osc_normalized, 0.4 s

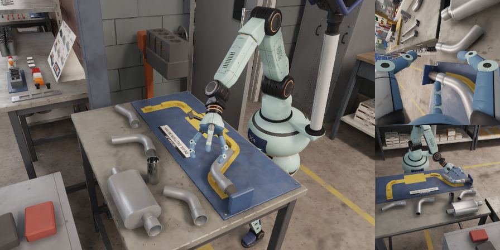R 544 279 141, 55 65 -52, -30 -44 -85, 90, tips 0 -53 146, 46 26 146, -46 26 146. Base. Camera 1010 924 748, -43 -73 -53, -87 49 4

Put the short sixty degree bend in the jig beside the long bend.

[0.129, 0.108, -0.193, -0.161, 0.289, -0.591, -0.27, 0.000, 0.000, 0.000, 0.000, 0.000, 0.000, 0.000, 0.000, 0.000, 0.000, 0.000, 0.000]
